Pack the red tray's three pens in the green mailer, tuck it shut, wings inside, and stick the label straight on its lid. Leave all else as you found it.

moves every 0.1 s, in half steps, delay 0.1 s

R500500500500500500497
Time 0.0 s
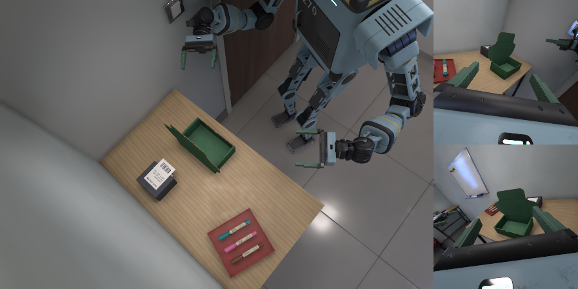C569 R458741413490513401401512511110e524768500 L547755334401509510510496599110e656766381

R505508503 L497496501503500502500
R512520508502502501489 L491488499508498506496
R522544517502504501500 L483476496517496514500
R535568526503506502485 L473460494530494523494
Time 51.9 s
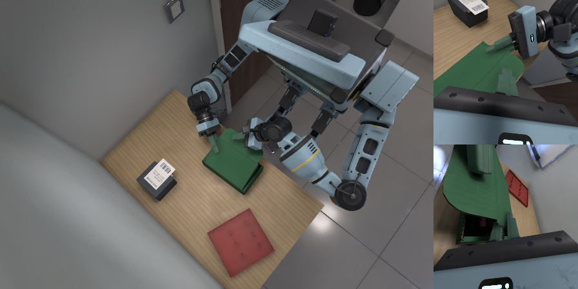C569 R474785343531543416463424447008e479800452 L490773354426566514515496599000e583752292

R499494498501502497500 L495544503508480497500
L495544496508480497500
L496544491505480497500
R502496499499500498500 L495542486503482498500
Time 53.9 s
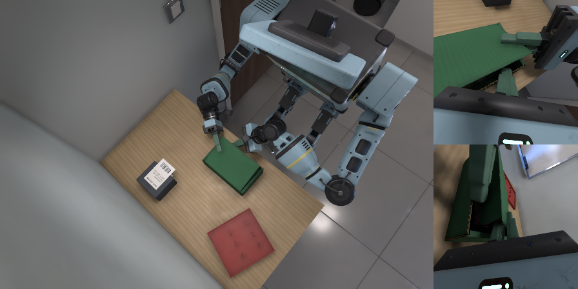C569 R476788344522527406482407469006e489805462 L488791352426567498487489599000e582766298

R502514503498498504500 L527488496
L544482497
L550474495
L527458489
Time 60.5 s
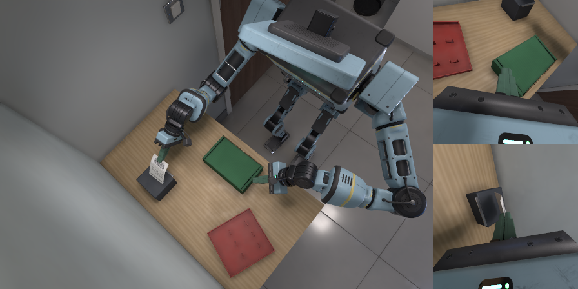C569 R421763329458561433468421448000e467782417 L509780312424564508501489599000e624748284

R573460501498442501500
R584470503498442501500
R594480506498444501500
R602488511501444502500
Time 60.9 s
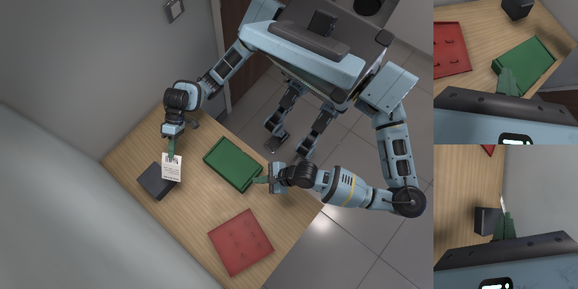C569 R438755329489560421493420440000e465781419 L509780312424564508501489599000e624748284

R607498512501442502500
R612508511500442500500
R613520513502442499500
R611532514503442501500e508512509
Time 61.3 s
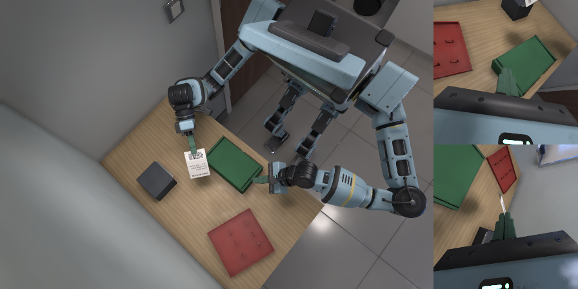C569 R461755332522561423520420443000e467783418 L509780312424564508501489599000e624748284

R604542514502444499500e501510519
R584554513503448498500
R566560511503452498500
R543554507502466499500
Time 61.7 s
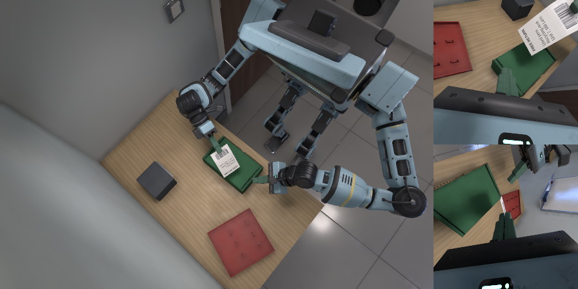C569 R481765335550562439541421453000e469786421 L509780312424564508501489599000e624748285

R524546503502478499500
R508532502
R503520501
R500510500
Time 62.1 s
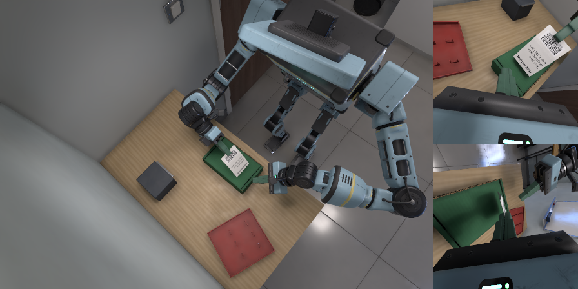C569 R486773336558562447546421459000e471788422 L509780312424564508501489599000e624748285

hold
hold
R494512499 L491502508
R491522501 L482502520
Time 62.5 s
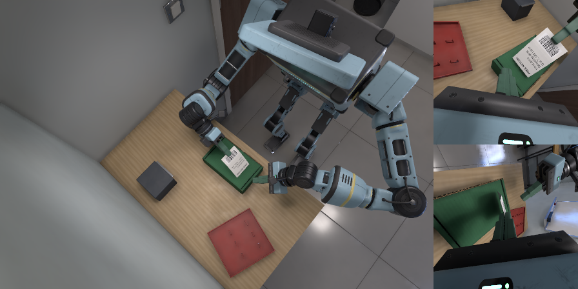C569 R486774336558562447546422459000e471788422 L509780312424564508501489599000e624748285

R486528507 L468506534
R483528511 L457510544
R483530514 L448512552
R485532513 L446510556e425522510
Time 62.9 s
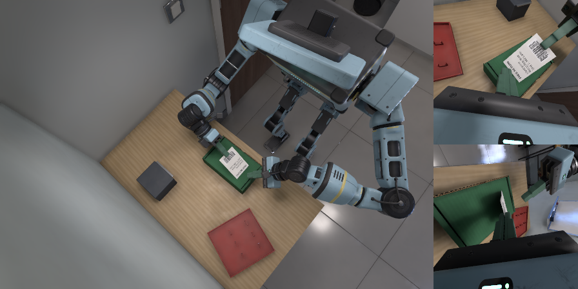C569 R483779337558562448546422459000e471790426 L502781318424564508501489599000e616751285

R488534511 L447510558e424520513
R490534510 L451512553e430522518
R493530507 L460522541e447524519
R495524503 L474530525e468522517
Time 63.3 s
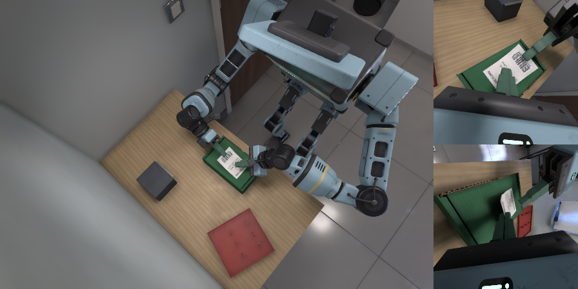C569 R480788340558562448546422459000e473793431 L489784332424564508501489599000e597758289

R498514501 L486532515e485522513
L491528508e492518510
L495526506e496516508
L496522505e497512507
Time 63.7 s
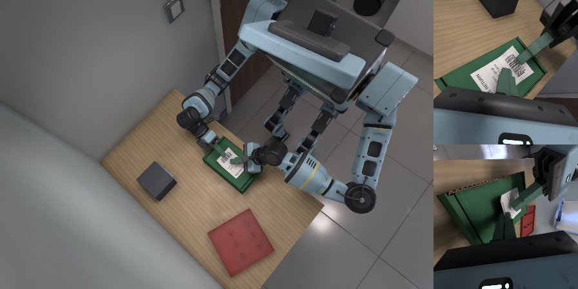C569 R480790340558562447546422459000e473793432 L486790334424564508501489599000e595761291

L498520504
hold
hold
L502520499499498496500
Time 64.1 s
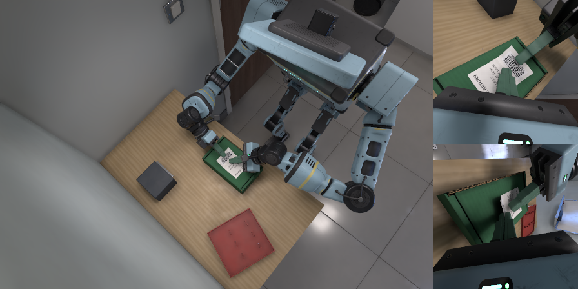C569 R480790340558563448547422458000e473793432 L486791335423563508501489599000e595762291

hold
hold
R499500498500500500500
hold
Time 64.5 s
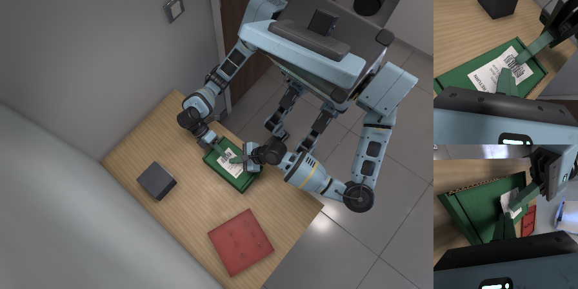C569 R480790340557563448547422458000e473793432 L485791335422563507501490599000e595762292

hold
hold
R499498498501500497510
hold
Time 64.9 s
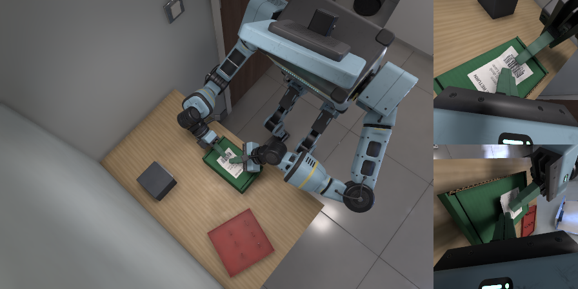C569 R480791340557563448548423459001e473793432 L485791335422563507501490599000e595762292

hold
hold
hold
R493494507499500498500 L502516499
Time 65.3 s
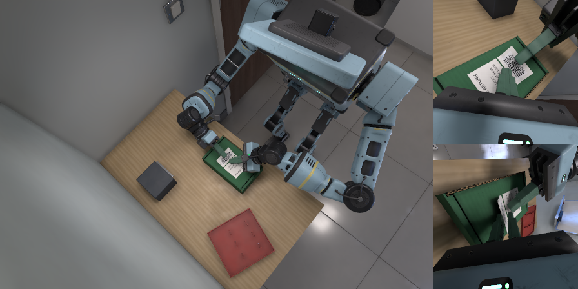C569 R480790340558563448547422458010e473793431 L486791335422563507501490599000e594762292

R487484513
R482480517
R481480515500498500503
R491492504 L502506499
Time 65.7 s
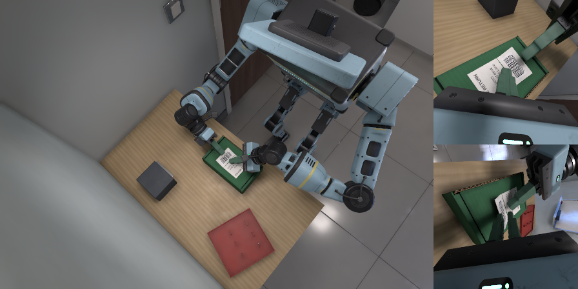C569 R477787343558562447547422459010e471792433 L486791335422563507501490599000e594762292

R505506489500500500487 L505496497
R515514480 L515486487
R520520477 L528480474
R518524480 L531494474
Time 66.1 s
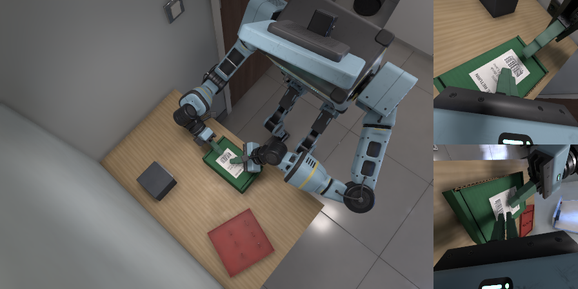C569 R478788341558562448547422459000e472792431 L488789333424564507500489599000e598760290

R511528488 L526512478
R504526495 L515522487
R502524499 L505522497
R500514500 L500516500
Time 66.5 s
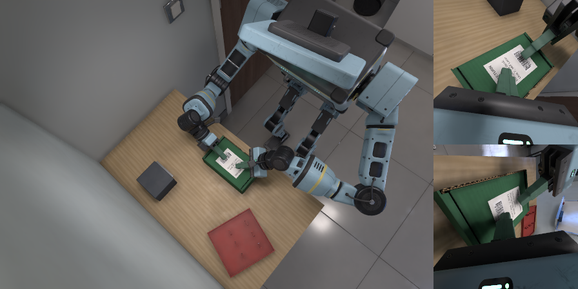C569 R481793338559562448547421459000e474794431 L492791329423564507500489599000e603761289

hold
hold
R500500500 L500504500e495490496
R498486501504500499510 L502488499502500496510
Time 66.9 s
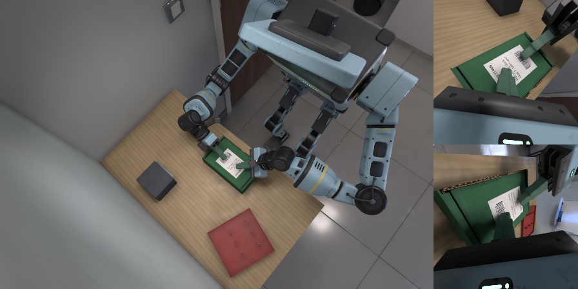C569 R481793338559561447547421460000e474794431 L492791329423563507501490599000e603761289

R488460511 L512462489
R475440524500500500531 L525440476500500500531
R456444542 L545444460
R441458552500500500525 L559458448500500500540
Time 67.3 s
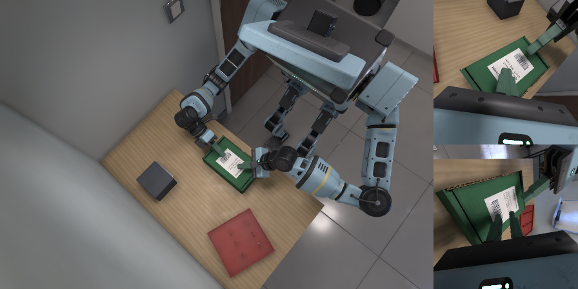C569 R477784342559562448546421459030e469790432 L496783326423564507501489599000e609754286

R438466554e454470543 L561466444500500500540e583456487
R444470550500500500513e450462551 L556468450500500500540
R457476539e464468539 L545476462500500500540
R469482529 L531484474500502500531
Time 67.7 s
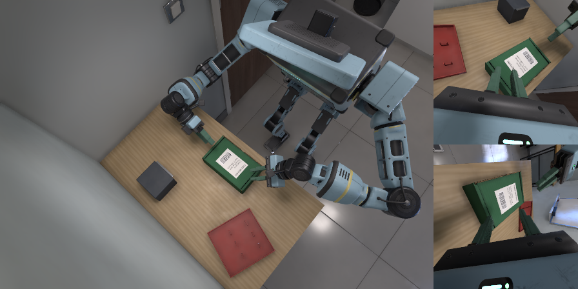C569 R464777353558562447546422459058e460783441 L509775315423564507500489599036e625746284

R480490516 L518490480
R488496508 L509494489
R495498503 L504498495
R498500501500500500503
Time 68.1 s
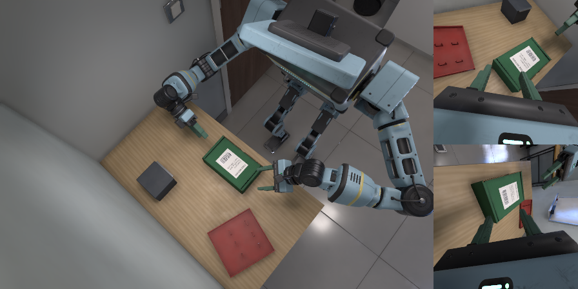C569 R460775356558562447546421459058e459782443 L513773311424564508501489599060e629744284

hold
hold
hold
R500500500500500500503
R500500500500500500503
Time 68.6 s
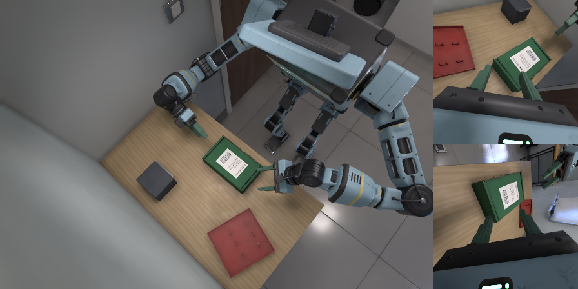C569 R460775356558562447546421459058e459782443 L513773311424564508501489599060e629744284

hold
hold
hold
hold
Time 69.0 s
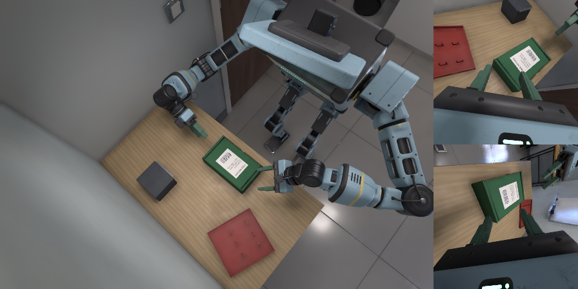C569 R460775356558562447546421459061e459782443 L513773311424564508501489599060e629744284

hold
hold
hold
hold
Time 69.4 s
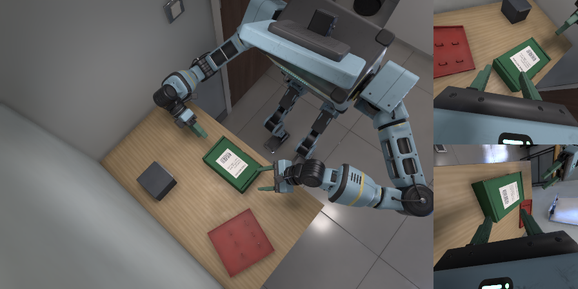C569 R460775356558562447546421459061e459782443 L513773311424564508501489599060e629744284

done
